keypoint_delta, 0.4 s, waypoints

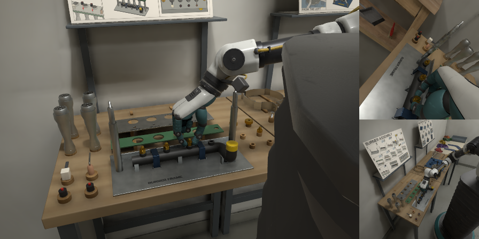R 18 339 568, 0 100 0, -98 0 -22, 3, tips 15 34 124, 16 60 125, 6 44 72, -10 40 63, -21 39 57. Base. Camera 393, -1 44 90, 100 2 0

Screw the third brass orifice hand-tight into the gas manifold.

R500500500494500486507500514t501509497i501491497m500500495r500500495l500500498
